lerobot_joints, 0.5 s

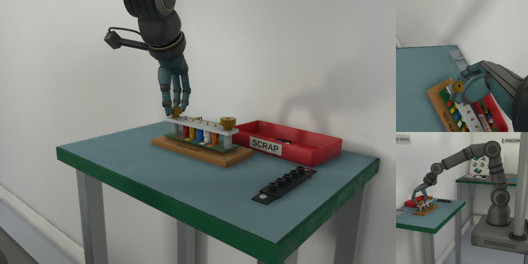R joints -14 5 2 111 4 29 -7, 489 146 73, -1 -1 -100, 94 34 -1, 34, tips 13 16 105, 20 62 105, 5 63 105. Torso joints 386. Base. Camera 39 -319 206, 72 64 -27, 67 -74 0
{"j1.pos": -14.2, "j2.pos": 4.8, "j3.pos": 2.1, "j4.pos": 110.6, "j5.pos": 4.5, "j6.pos": 28.5, "j7.pos": -7.2, "grip.pos": 42, "thumb_x.pos": 13.0, "thumb_y.pos": 16.2, "thumb_z.pos": 104.8, "index_x.pos": 20.1, "index_y.pos": 62.4, "index_z.pos": 105.4, "middle_x.pos": 5.4, "middle_y.pos": 62.6, "middle_z.pos": 105.4, "t1.pos": 386.2, "forward.pos": 0.0, "left.pos": 0.0, "turn_left.pos": 0.0}

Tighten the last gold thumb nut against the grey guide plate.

{"j1.pos": 2.7, "j2.pos": 22.7, "j3.pos": 10.3, "j4.pos": 87.6, "j5.pos": 35.3, "j6.pos": 65.5, "j7.pos": -90.2, "grip.pos": 42, "thumb_x.pos": 13.1, "thumb_y.pos": 16.0, "thumb_z.pos": 104.0, "index_x.pos": 19.7, "index_y.pos": 61.9, "index_z.pos": 105.8, "middle_x.pos": 5.4, "middle_y.pos": 62.5, "middle_z.pos": 105.4, "t1.pos": 386.2, "forward.pos": 0.1, "left.pos": -0.2, "turn_left.pos": 0.0}
